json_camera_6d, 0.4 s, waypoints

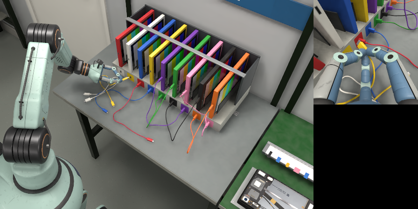R -180 -122 1521, 93 26 26, -26 97 -3, 1, tips 0 -7 146, 8 4 147, -8 4 147. Base. Camera 1205, -1 -62 -79
{"arm": {"position": [-0.180, -0.122, 1.521], "rotation": [0.259, 0.037, -0.965, -0.258, 0.966, -0.033], "gripper": 0.001, "thumb": [0.000, -0.007, 0.146], "index": [0.008, 0.004, 0.147], "middle": [-0.008, 0.004, 0.147]}, "base": [0.000, 0.000, 0.000]}

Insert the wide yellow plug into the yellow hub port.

{"arm": {"position": [-0.182, -0.127, 1.518], "rotation": [0.276, -0.240, -0.931, -0.081, 0.959, -0.271], "gripper": 0.000, "thumb": [0.000, -0.001, 0.143], "index": [0.000, 0.000, 0.142], "middle": [0.001, 0.000, 0.142]}, "base": [0.000, 0.000, 0.000]}
